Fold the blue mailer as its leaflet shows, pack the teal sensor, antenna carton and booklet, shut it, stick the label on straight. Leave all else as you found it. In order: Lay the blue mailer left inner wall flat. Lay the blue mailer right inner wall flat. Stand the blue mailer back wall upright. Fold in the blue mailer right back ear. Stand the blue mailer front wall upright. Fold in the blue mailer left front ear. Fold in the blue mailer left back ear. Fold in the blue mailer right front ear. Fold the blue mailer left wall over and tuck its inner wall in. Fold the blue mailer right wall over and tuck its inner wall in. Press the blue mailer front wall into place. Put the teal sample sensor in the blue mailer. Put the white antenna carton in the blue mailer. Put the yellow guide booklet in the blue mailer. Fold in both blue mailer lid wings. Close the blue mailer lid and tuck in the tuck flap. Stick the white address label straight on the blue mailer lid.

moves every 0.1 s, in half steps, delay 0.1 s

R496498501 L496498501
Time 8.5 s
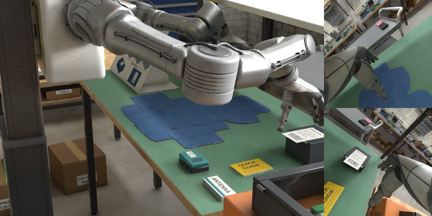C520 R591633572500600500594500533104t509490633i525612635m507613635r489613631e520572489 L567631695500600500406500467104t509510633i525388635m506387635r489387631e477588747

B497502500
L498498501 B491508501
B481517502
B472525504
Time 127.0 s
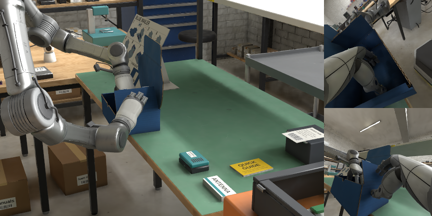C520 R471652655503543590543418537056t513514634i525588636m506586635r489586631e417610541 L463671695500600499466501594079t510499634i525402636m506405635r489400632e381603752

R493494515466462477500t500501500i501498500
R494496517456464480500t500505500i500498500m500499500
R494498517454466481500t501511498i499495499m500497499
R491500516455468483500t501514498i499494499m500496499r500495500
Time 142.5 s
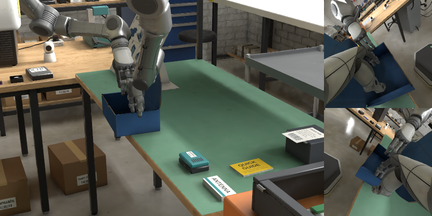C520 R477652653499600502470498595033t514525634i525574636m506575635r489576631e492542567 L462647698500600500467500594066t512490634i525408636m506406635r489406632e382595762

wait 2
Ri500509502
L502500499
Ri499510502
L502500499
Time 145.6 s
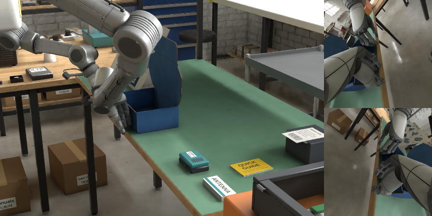C520 R463670660526596502493500600034t514525634i525576635m506576635r488577631e483571570 L448670701520597516438500578033t514474634i525425635m506425635r489424632e350606754

R470446488501506502500t500498500i500502500m500502500r500502500 L463450486498496501500t500502500i500498500m500498500r500498500
R486426486502516510500t499496500i500504500m500504500r500504500e516454481 L463442499495494504500
R511416483502524516500t500498500i500502500m500502500r500502500e521436471 L473444519492492507500
R537406467503528520500t499496500i500504500m500504500r500504500e517418449 L481446546491490510500t500502500i500498500m500498500r500498500e488466543
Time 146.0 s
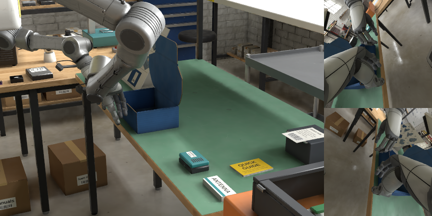C520 R460658658522598501501499600040t514523634i525579635m506579635r488579632e485565568 L441660700518597515435501576036t514476634i525423635m506423635r489422632e344606755

R549398448501530521500t500498500i500501500m500501500r501501500 L477448570490488512500e480454555
R557388425501530521500t499495500i500504500m500505500r501505500 L468446597490488512500t500503500i500497500m500497500r500497500e466436564
R561384411503530520500t500499500i500501500m500501500r500501500 L461446617489488511500t500501500i500499500m500499500r500499500e452422567
R553398418502524516500t499496500i500504500m500504500r500504500 L455448641491488510500t499503500i500497500m500497500r500497500e442408569
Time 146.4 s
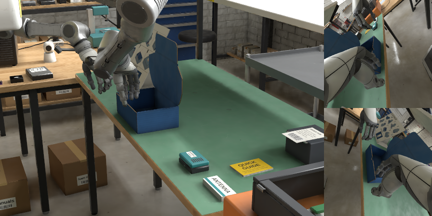C520 R472634644506600500524499597047t513519634i525582635m507583635r489583632e485538547 L435648719509599508428501569042t514478634i525420635m506420635r489419632e336592768

R541426438500516513500t499494500i500506500m500506500r500506500 L453452654491490510500t500501500i500499500m500499500r500499499
R523460466500508506500 L460462645493490509500t500503500i500497500m500497500r500497499
L470472625494492507500t500501500i500499500m500499500r500499500
L473478610496494506500t500503500i500498500m500498500r500498500
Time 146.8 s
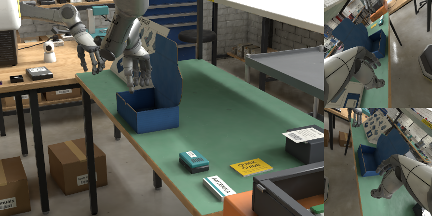C520 R477624635500600500532500595058t513514634i525588635m507588635r489589632e481527538 L427640744503600503424501565045t514480634i525418635m506418635r489417631e327578777

L473478600496494506500
L479484570
L486490537
L494496513
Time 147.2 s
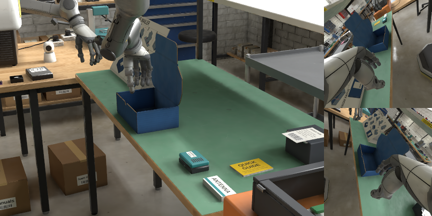C520 R477624636500600500532500595059t512513634i525588635m507589635r489589631e481526538 L422636762500600499422501563049t513482634i525417635m507417635r489416631e321570779

hold
hold
hold
hold
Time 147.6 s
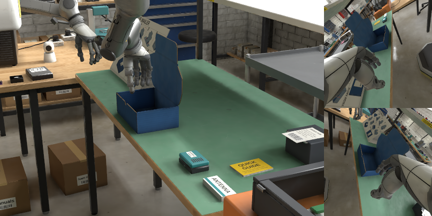C520 R477624636500600500532500595059t512513634i525588635m507589635r489589631e481526538 L422636763500600500422500563049t513482634i525417635m507417635r489416631e321570779

hold
L497498497
R499498496
L497498497
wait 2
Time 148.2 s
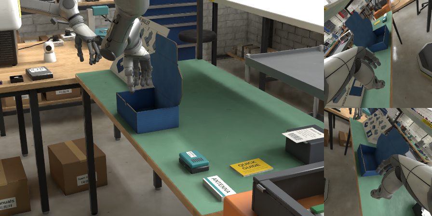C520 R477624635500600500532500595059t512513634i525588635m507589635r489589631e481526538 L422636763500600500422500563049t513482634i525417635m507417635r489416631e321570779

hold
B502497500
B507486500
B513472500
B519459499
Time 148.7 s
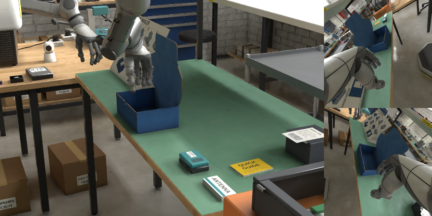C520 R481623633501600500531500595059t512513634i525588635m507589635r489589631e485526534 L425637760501600499422501563049t513482634i525417635m507417635r489416631e326570775

B524451499
B525449499
B523453499
R491496505 B519461499
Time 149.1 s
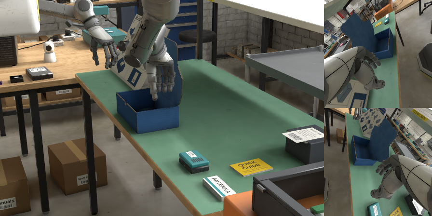C520 R497624617500600500532500595059t512513634i525588635m507589635r489589631e497526522 L442636744500600500422500563049t513482634i525417635m507417635r489416631e339570764

B513474500
hold
hold
hold
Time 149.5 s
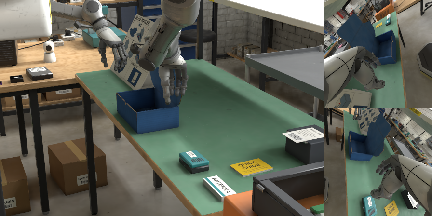C520 R504624611500600500532500595059t512513634i525588635m507589635r489589631e507526514 L448636738500600500422500563049t513482634i525417635m507417635r489416631e347569756

hold
hold
hold
hold
